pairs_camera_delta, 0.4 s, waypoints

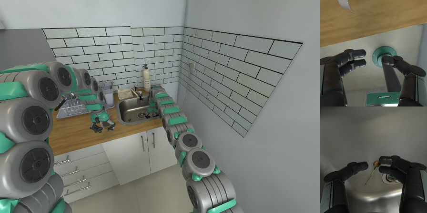R -78 107 1142, -11 72 68, -98 2 -19, 20, tips 0 -19 130, 12 18 131, -12 18 131. L -329 146 737, 0 80 60, 100 -5 7, 30, tips 0 25 130, 12 -23 131, -12 -23 131. Camera 797, 0 -80 -60

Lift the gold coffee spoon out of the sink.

R: position x=-5 y=-11 z=+26 rotation rx=+7.9 ry=-9.4 rz=-8.8 grip=-1 thumb thumb_x=+0 thumb_y=+0 thumb_z=+0 index index_x=+0 index_y=+0 index_z=+1 middle middle_x=+0 middle_y=+0 middle_z=+0 | L: grip=-1 thumb thumb_x=+0 thumb_y=+0 thumb_z=+0 index index_x=+0 index_y=-1 index_z=+0 middle middle_x=+0 middle_y=-1 middle_z=+0
